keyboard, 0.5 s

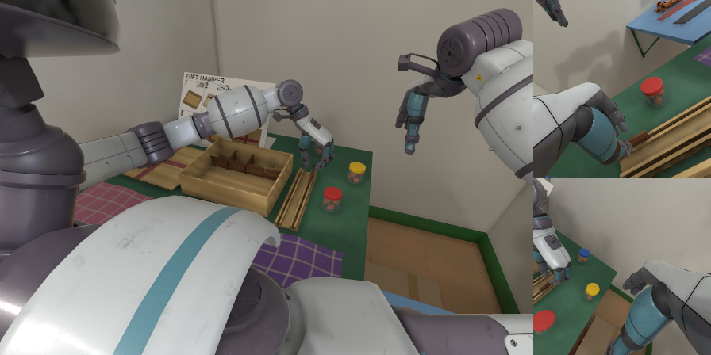R 356 295 583, 0 100 -1, 29 1 96, 119, tips 21 -14 152, 30 130 154, 6 130 155. L 170 497 743, 0 100 -1, -93 0 36, 17, tips 22 -39 153, 30 -76 154, 5 -77 154. Base. Camera 1376, 1 60 80, 100 -1 0

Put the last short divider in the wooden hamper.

L> f4
